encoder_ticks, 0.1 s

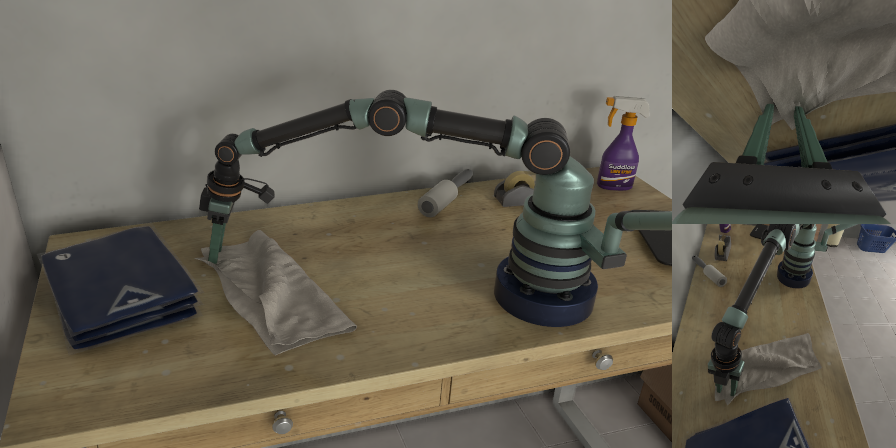R joints 26 76 36 55 -10, 575 -276 16, 20 -10 -97, 28 96 -4, 30. Camera 587 870 718, -19 -85 -50, -97 23 -1
2340,2915,2455,2673,1937,30

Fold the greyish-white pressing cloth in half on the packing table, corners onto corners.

2341,2912,2461,2673,1936,30
